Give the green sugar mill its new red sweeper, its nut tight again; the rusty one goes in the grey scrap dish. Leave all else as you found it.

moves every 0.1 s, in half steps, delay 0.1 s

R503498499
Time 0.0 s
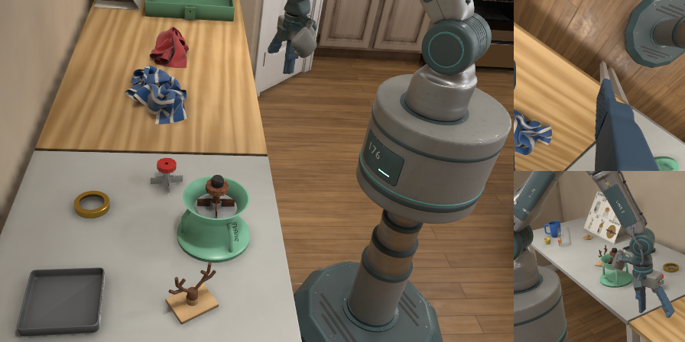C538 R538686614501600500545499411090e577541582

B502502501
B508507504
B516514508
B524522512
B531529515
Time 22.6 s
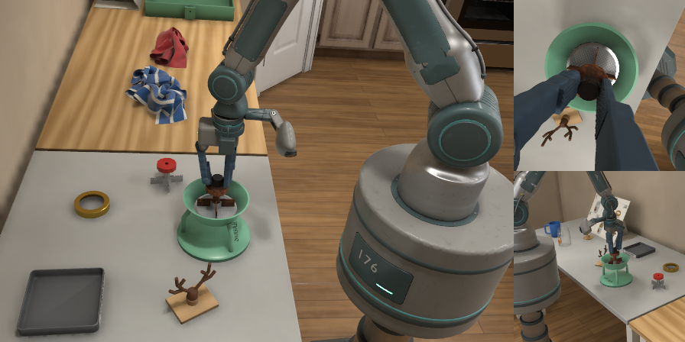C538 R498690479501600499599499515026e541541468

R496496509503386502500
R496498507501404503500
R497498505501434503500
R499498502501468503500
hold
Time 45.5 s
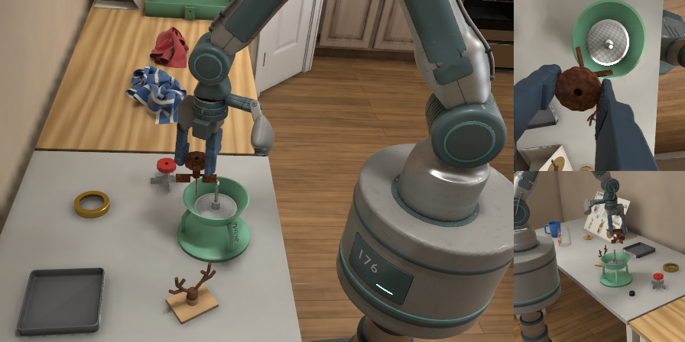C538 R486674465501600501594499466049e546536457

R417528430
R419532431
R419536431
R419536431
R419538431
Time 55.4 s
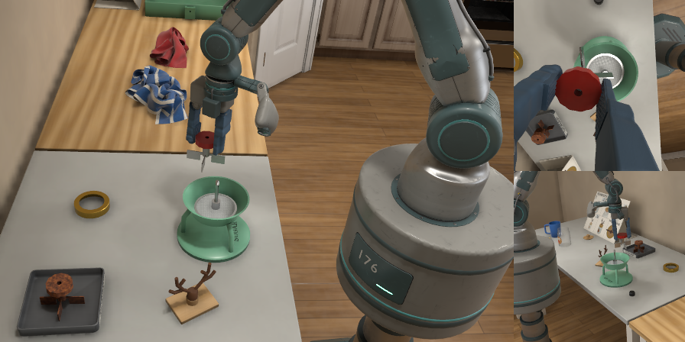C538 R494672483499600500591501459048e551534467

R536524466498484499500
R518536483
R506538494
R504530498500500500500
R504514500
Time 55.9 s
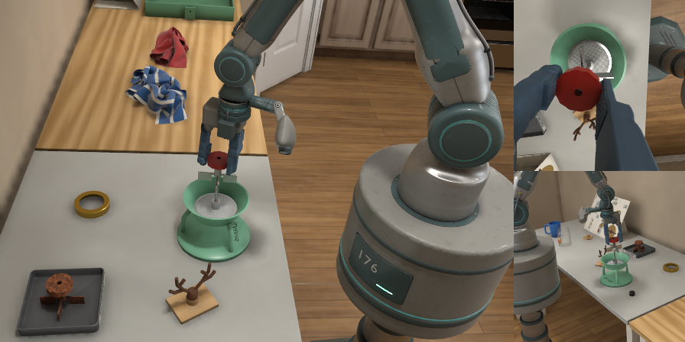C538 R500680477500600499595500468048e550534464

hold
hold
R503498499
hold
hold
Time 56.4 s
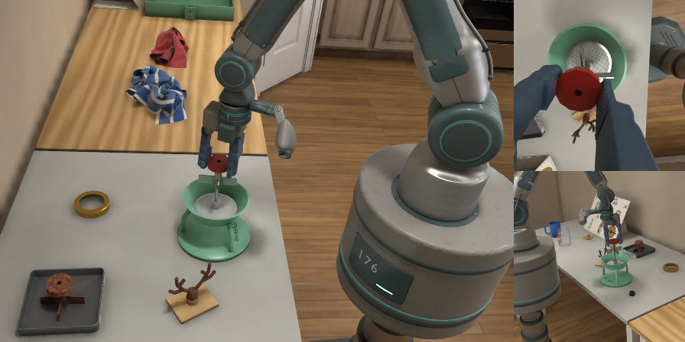C538 R500681477500600500595500468048e548535464

R503502499
R503510499
R503514499
R503512499
R503506499
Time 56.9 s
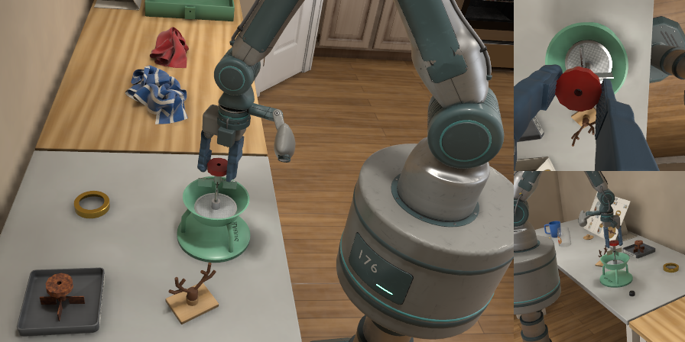C538 R500684477500600500595500468048e547536465

hold
hold
hold
R503510499
R503524499
R503536499
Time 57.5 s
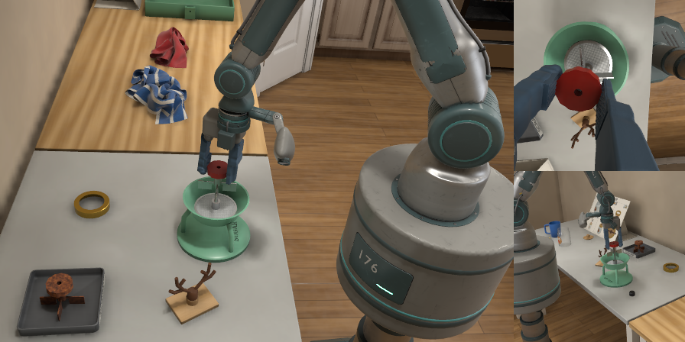C538 R500686476500600500595500468048e545537465

R503538499
R503538499
R503536499
R502526501
R503516499
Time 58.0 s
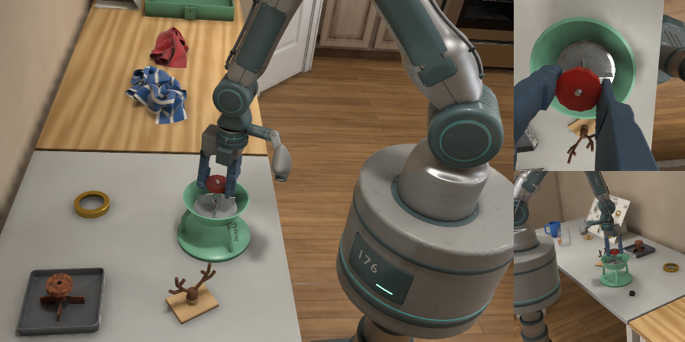C538 R500696476500600500595500468048e538544467

R503506499
hold
hold
R503500499500500500521
hold
hold
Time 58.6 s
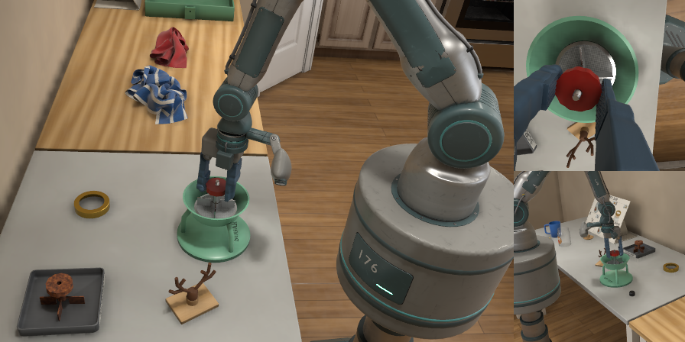C538 R500697476500600500595500468048e536545467

hold
hold
hold
R504490500
R508478498
R510456499
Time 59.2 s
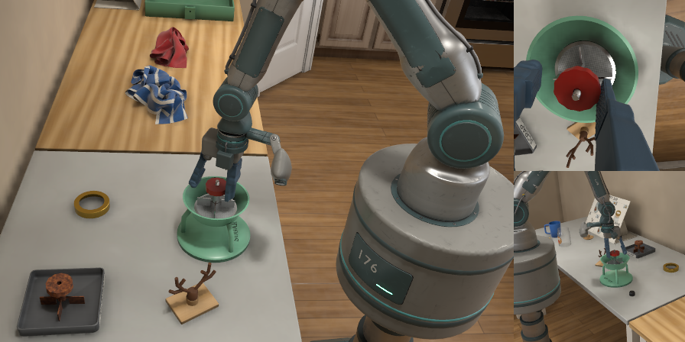C538 R500697476500600500595500468069e536545467

R508434498
R503430509500500500497
R502446527500498500500
R502472556500498500493
R502492585501496498500
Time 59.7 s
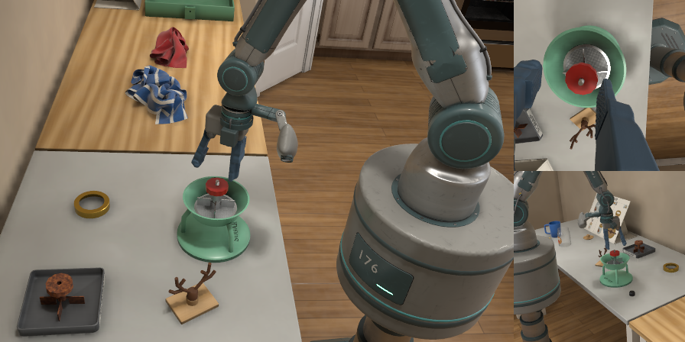C538 R501684480499600500595500469064e546537466

R504504605501496498494
R506506613500494500500
R506512613502494501495
R506520613
R504542600503496499497
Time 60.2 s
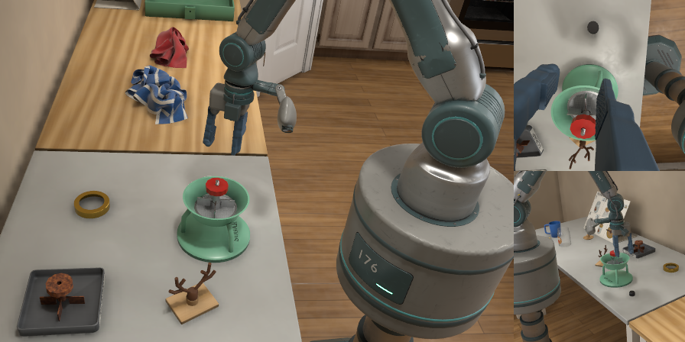C538 R502686506500600499596500473051e547540480

R505566584
R504590557
R503604533502498501500
R502610511
R503606502
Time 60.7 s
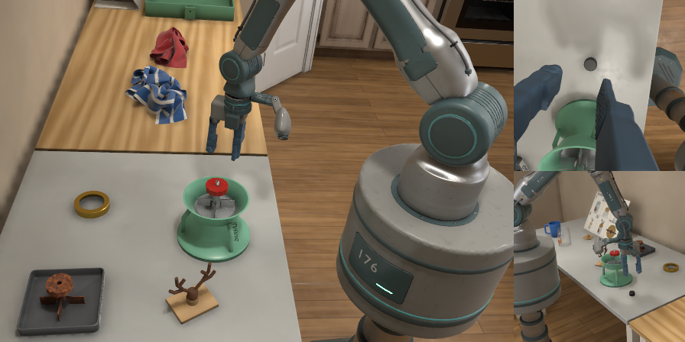C538 R502706522500600499597499475048e539555496

R503588499
R501562498
R501534498
R503514499
hold
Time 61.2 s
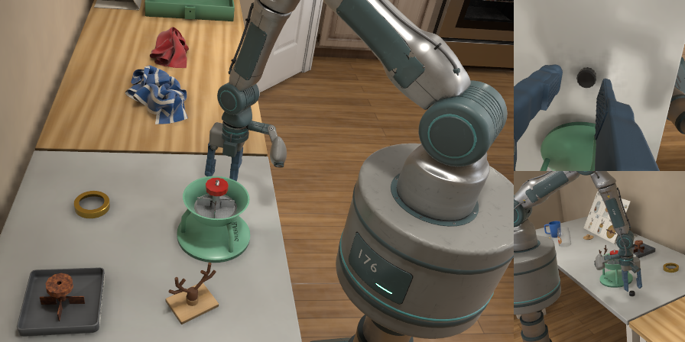C538 R502723522500600499597500475048e531570502

R503498499
hold
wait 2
R500508500
R497520501
R497528501
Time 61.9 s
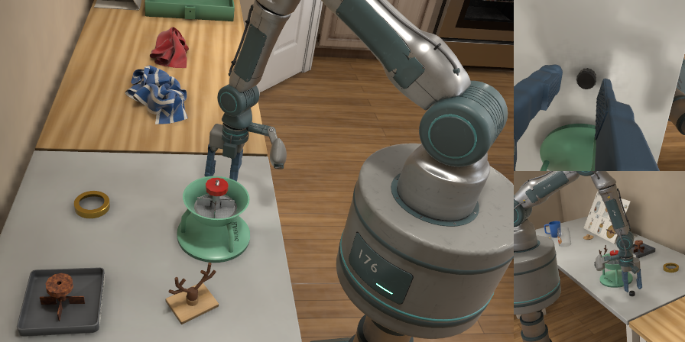C538 R502725522500600500597500475048e530571502

R500528500500500500490
R500522500
R496512502
hold
hold
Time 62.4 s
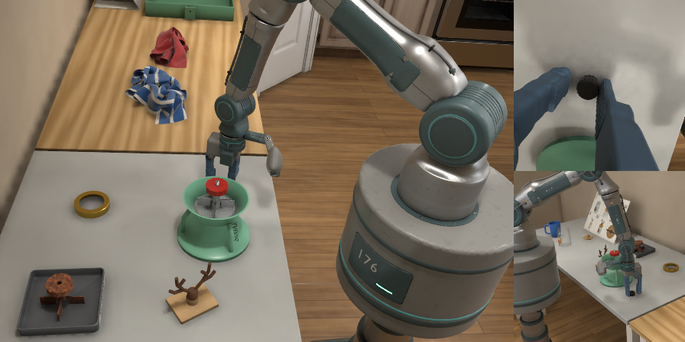C538 R500731523500600500597500475038e528576503

hold
R503498499502500501463
hold
R501498498500500500500
hold
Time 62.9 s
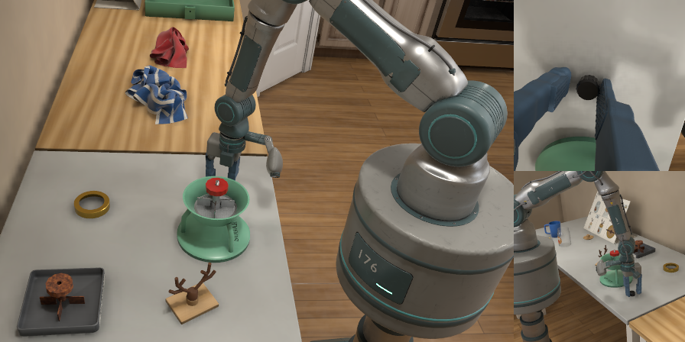C538 R500731522500600500597500476032e527577503

hold
hold
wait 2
R503478499
R503454499500498500500
R503422499500488500500
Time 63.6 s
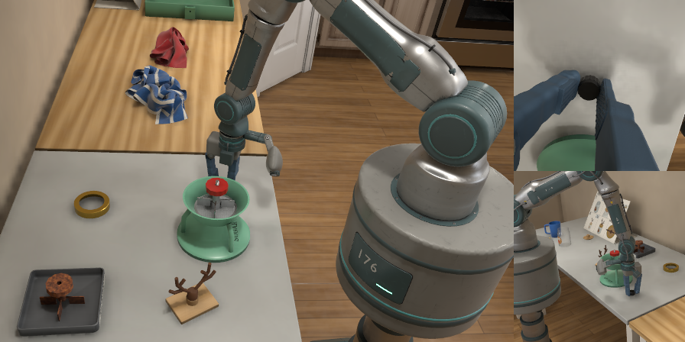C538 R500728522500600500597500475026e528576503

R502402501500476500500
R502386501500464500500
R503382499500458500500
R503382492500452500500
R500386481501448498500
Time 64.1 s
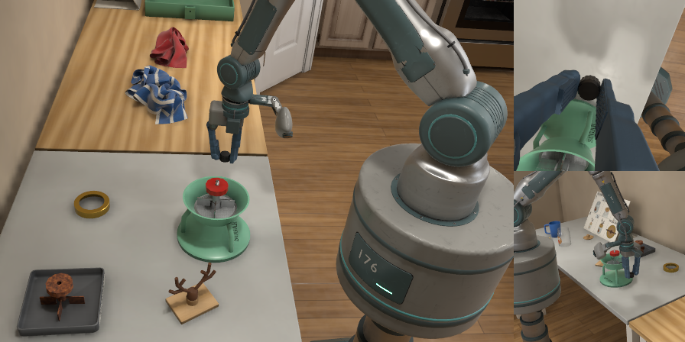C538 R500703522499600500600501502026e537557496

R497400453499438497500
R494420425499432497500
R492450402500430500500
R491472389500432500500
R491486385498434499500
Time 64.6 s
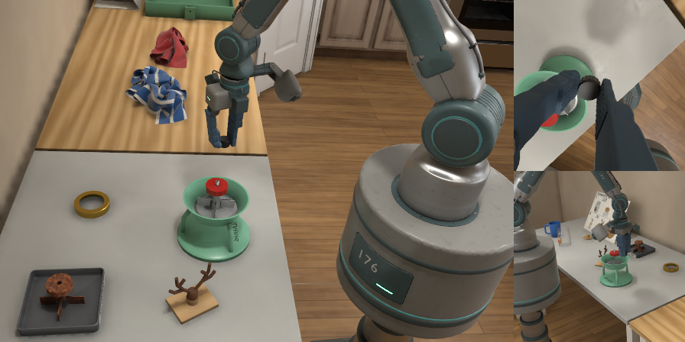C538 R499683506500600501583500555026e547541482

R490492386498438499500
R492500405497448501500
R496510426497460501500
R497520457499476502500
R500524481
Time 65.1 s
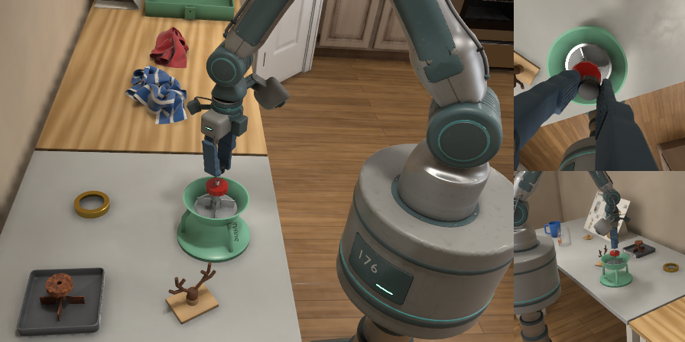C538 R496683483501600500550499586026e545538468

R502516497
hold
R503498499
hold
hold
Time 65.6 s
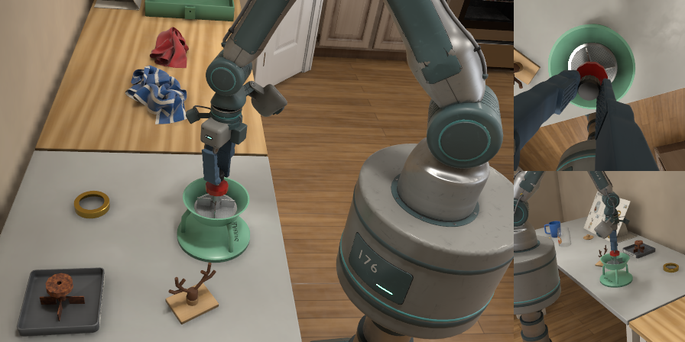C538 R496687481500600500549500587026e543540468

R503502499
R503506499
R504508498
R503508499
R504508500
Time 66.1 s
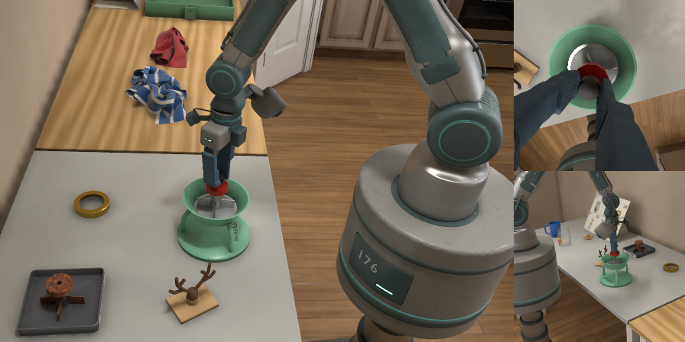C538 R496688481500600500549500587026e542541468

R504508500
R503506499
hold
hold
R505502496500530500500
R509502494499562502500
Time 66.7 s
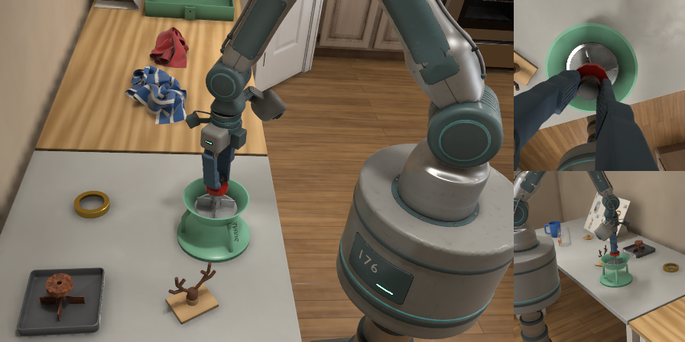C538 R496689481500600500549500587026e541542468

R508502491499594502500
R509502487497612501500
R507502485497622501500
R505502484497624501500
R501502484496626502500
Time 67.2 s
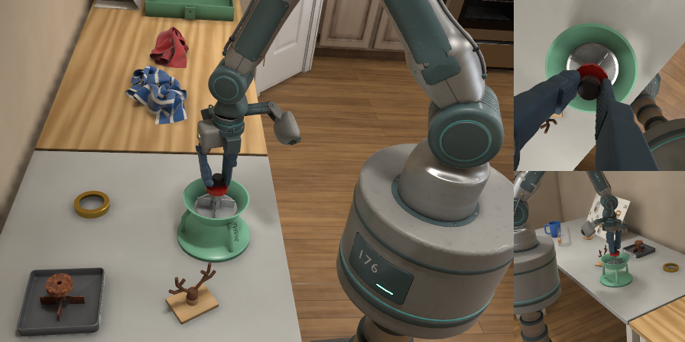C538 R498689479501600501597499526026e541541467

R498502484498626503500
R495502485498626503500
R493502488498624503500
R490502489498624503500
R488502492498624503500
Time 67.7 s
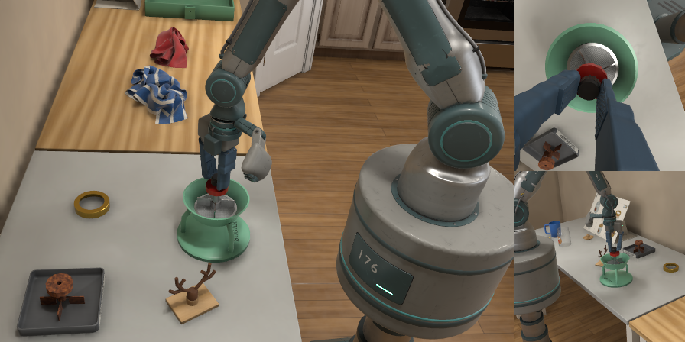C538 R496690476501600501567500426026e540541465

R489502495500626504500
R488502500500626504500
R489502502501624503500
R490502505501624503500
R491500506501626503500
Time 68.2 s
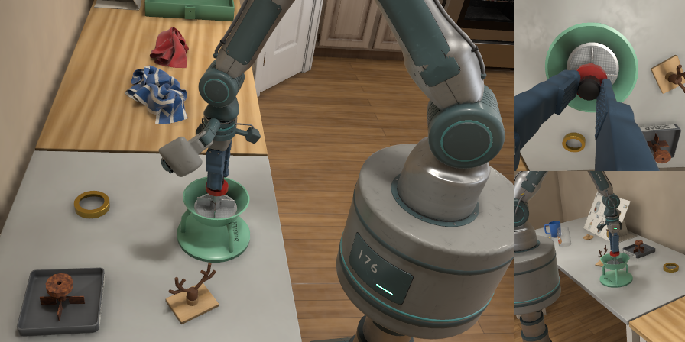C538 R493690476501600500466500406026e539542465

R493500510501626503500
R497500512501626503500
R500500512501626503500
R501500513501626503500
R506500513500626500500
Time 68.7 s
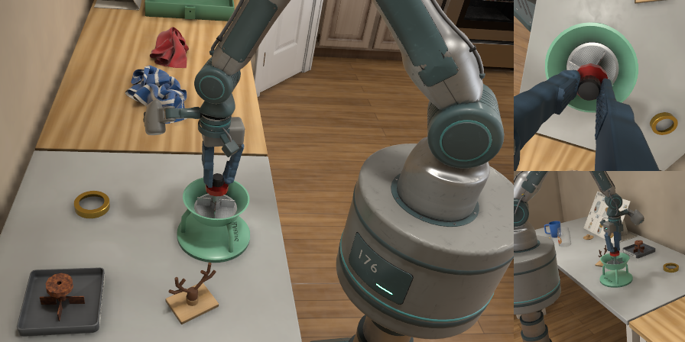C538 R491690478500600500401500487026e538543467

R509500513500626500500
R511500509502626501500
R513500509500624500500
R514502504500622500500
R515500503500608500500
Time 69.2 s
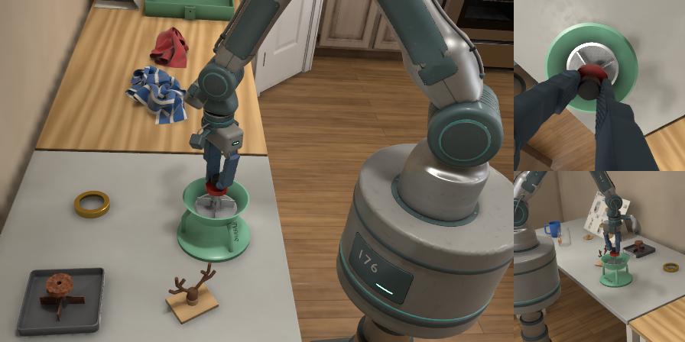C538 R493690481500600500443500582026e539543468

R512500500500586500500
R507500500500550500500
hold
R503500499
hold
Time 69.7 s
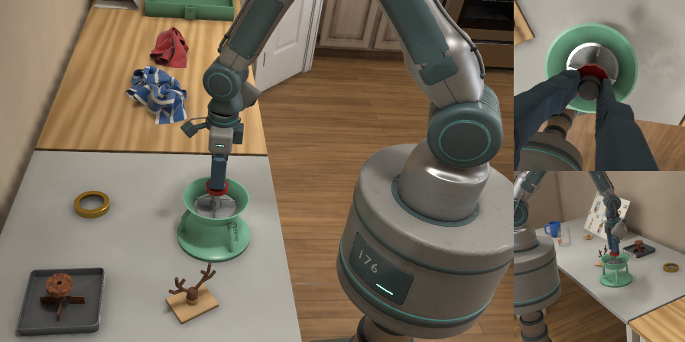C538 R495690482500600500500500600026e540542469

hold
R503500499500500500514
hold
hold
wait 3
R500498500500484500500
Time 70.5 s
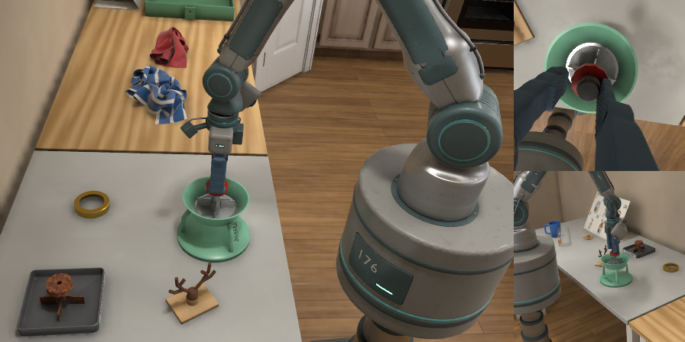C538 R495690482500600500500500600041e540542469

R494494506500454500500
R488494504500420500500
R486494500500394500500
R487496491500380500500
R488496485502374501500
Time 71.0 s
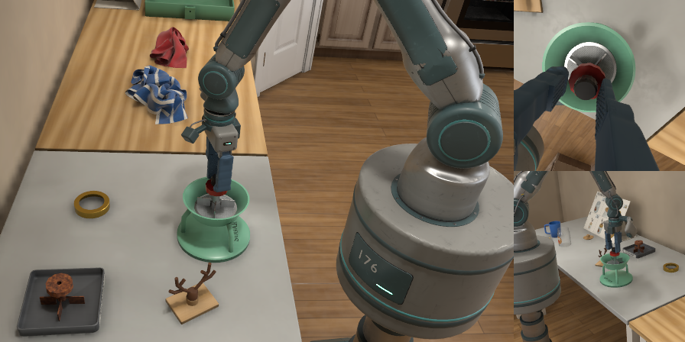C538 R492690482501600500453500588041e539543469

R493498481502372501500
R496498481500372500500
R500498481500372500500
R503498481499372502500
R509496482499374502500
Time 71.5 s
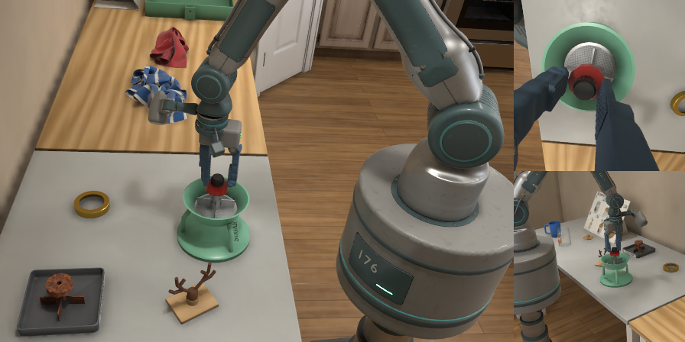C538 R490690478501600501400501496041e538544466

R514496483500374500500
R517498485500374500500
R519498489500372500500
R520498494500372500500
R523496498500372500500
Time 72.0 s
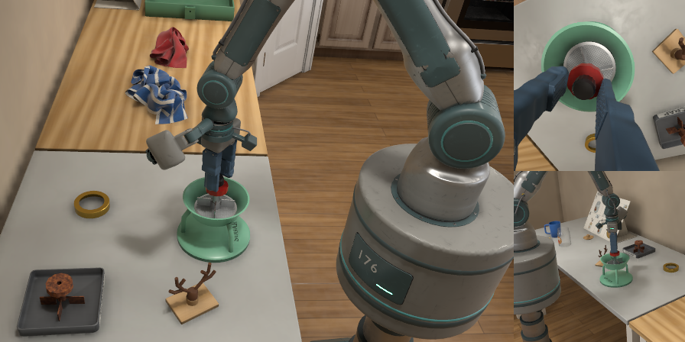C538 R493690474500600501460500408041e539542464

R523498501501374498500
R522498507501374498500
R520498510501374498500
R517498514501372498500
R514498516501372498500
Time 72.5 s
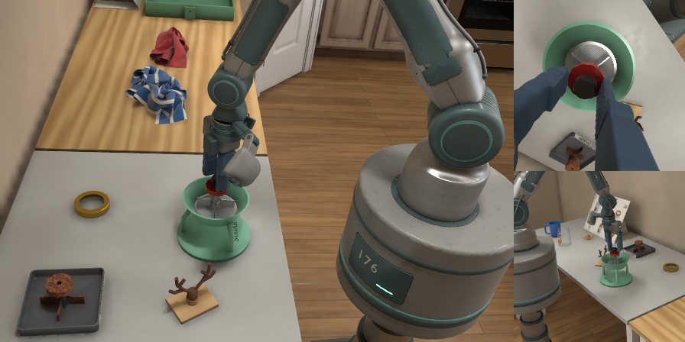C538 R497690475499600500565501424041e541541465

R510498518501372498500
R502496518501384498500
R496496514501402498500
R495498508500432500460
R498498503500466500500
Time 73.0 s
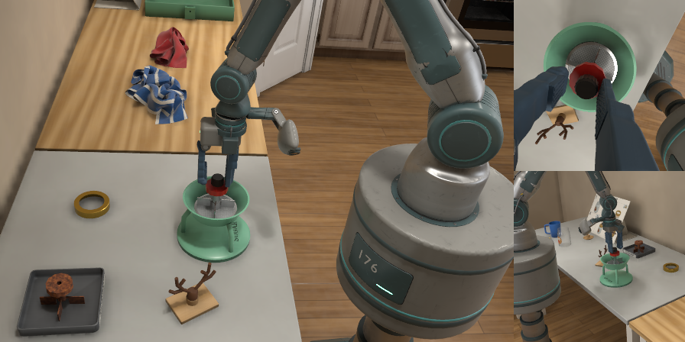C538 R498689479500600500598500517041e541541467

hold
hold
hold
hold
hold
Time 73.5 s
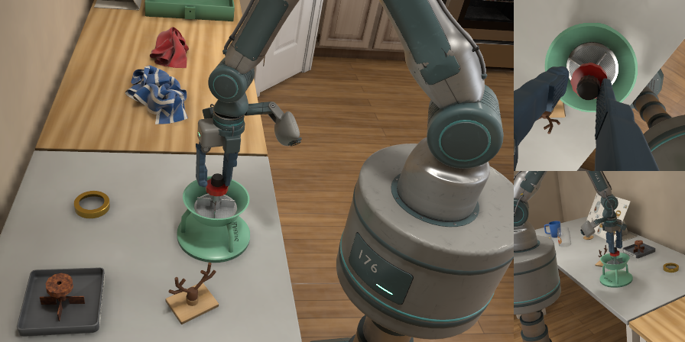C538 R498689480500600500595500532035e541541468

hold
R502498497501516503500
R503498495501546503500
R502498489499580502500
R501498487499606502500
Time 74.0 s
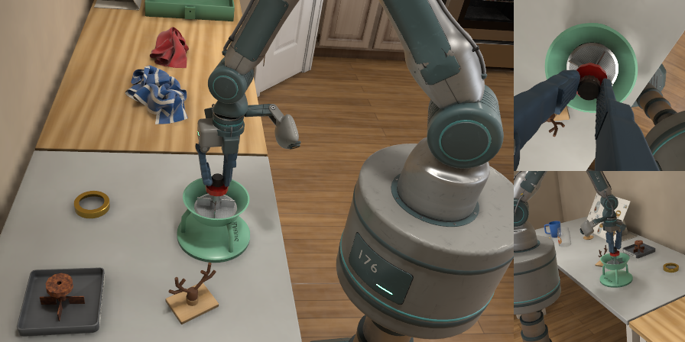C538 R498689479501600500598499519027e541541467

R498498484499622502500
R495498485498626503500
R493498488498628503500
R490498489498628503500
R488498492500628504500
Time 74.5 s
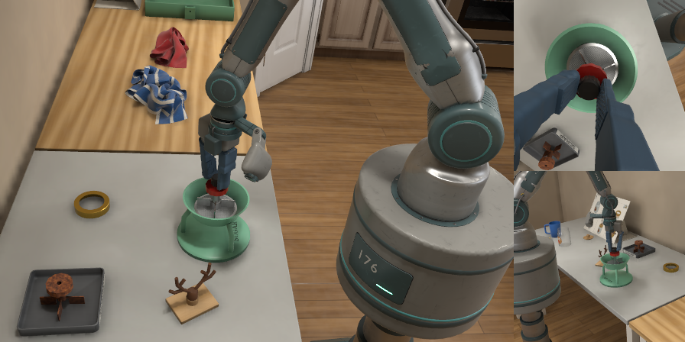C538 R497690476501600500567499425027e540541465

R489498495501626503500
R488498500501626503500
R489498502501626503500
R490498505501628503500
R490498508501628503500
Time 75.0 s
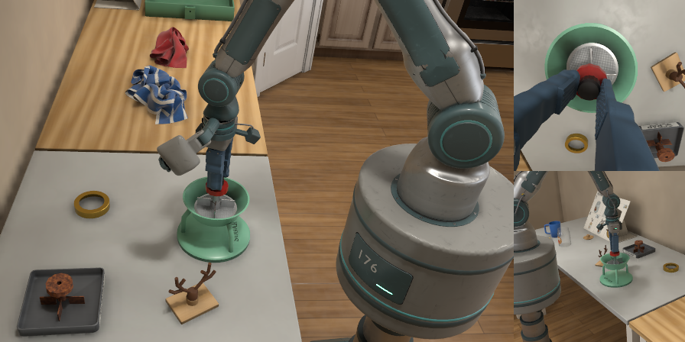C538 R493690476501600499462500407027e539542465

R493498510502628501500
R497498512502626501500
R500498512502626501500
R503498514502628501500
R506498513502628501500
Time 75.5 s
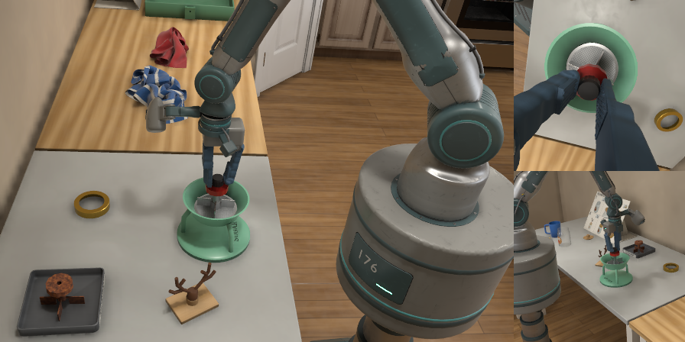C538 R491690478500600499400500494027e538543467

R510498511500628500500
R511498509500626500500
R515498507500628500500
R514498504500618500500
R513498501498600499500
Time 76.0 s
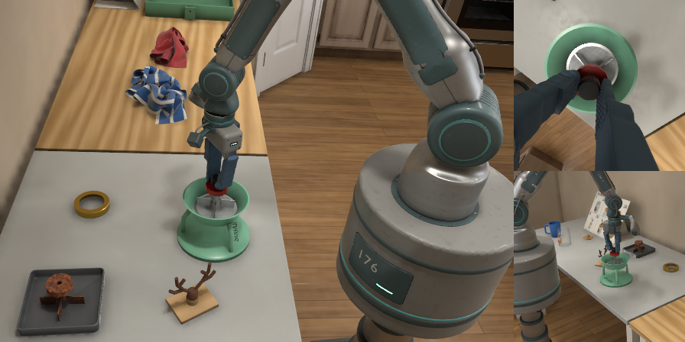C538 R493690482499600500451500587027e539543468

R510498499498568499500
R506498499500532500500
hold
R501498498498500499500
hold
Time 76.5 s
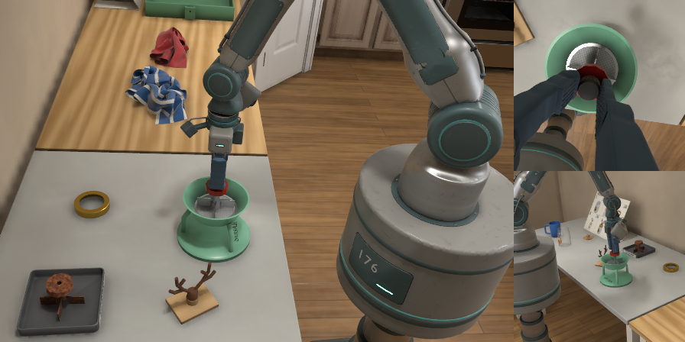C538 R494690482500600500500500600027e540542469

hold
R501498498500498500514
hold
hold
hold
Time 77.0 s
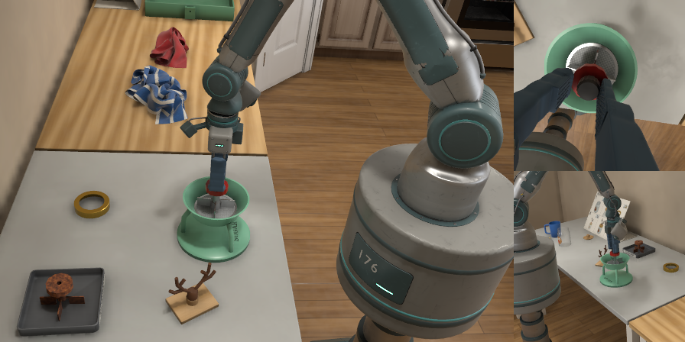C538 R494690482500600500501499600041e540542469

R501498498500494500500
R498498503500468500500
R492498505500436500500
R487498501500404500500
R487496494500384500500
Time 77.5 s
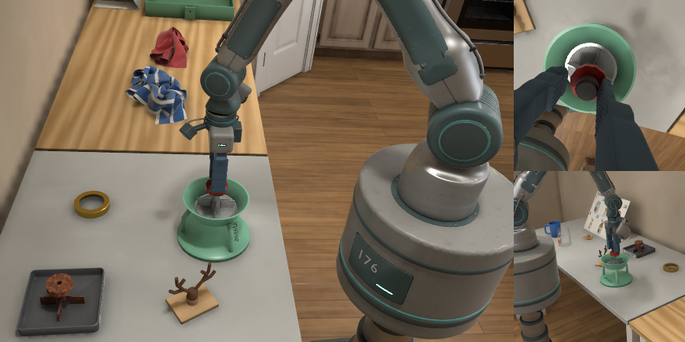C538 R493690483500600500480500598041e539543469

R489496488500374500500
R491496485500372500500
R495498482499372502500
R498498482499374502500
R501498479499374502500
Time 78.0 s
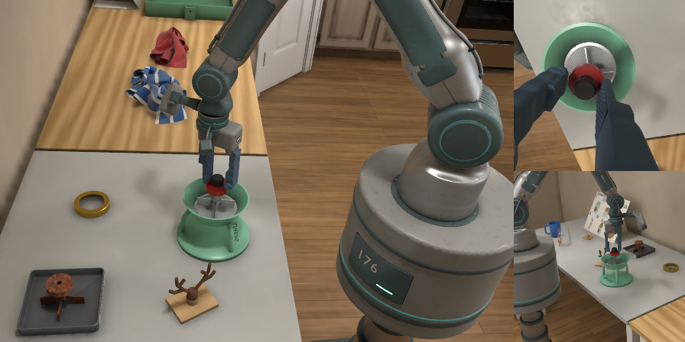C538 R490690480501600500404501529041e538544467

R506496480502372501500
R512496482500372500500
R515496484500374500500
R518498488500374500500
R520498491500372500500
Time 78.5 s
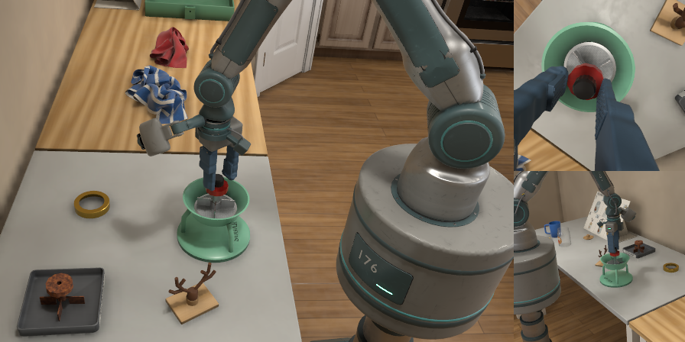C538 R491690475500600501432501427041e538543465

R522498495498372499500
R522498500498374499500
R523498505500374500500
R522498507500372500500
R518496512501372498500
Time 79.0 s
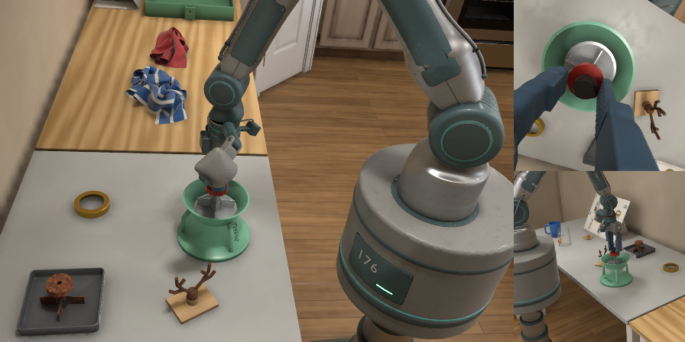C538 R496690474500600500536500407041e540541465

R516498515501372498500
R511498519503374499500
R507498519502376501500
R500496514501392498500
R493498510501414498460
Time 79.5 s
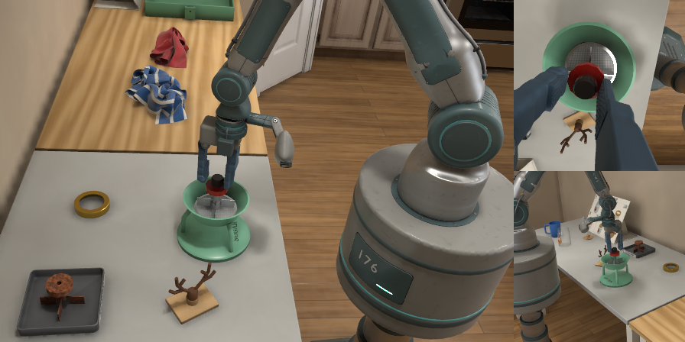C538 R499690478500600500600500492041e542541467

R494498506501450498500
R499498502502480501500
hold
R503496499501506503500
R502496497499532502500
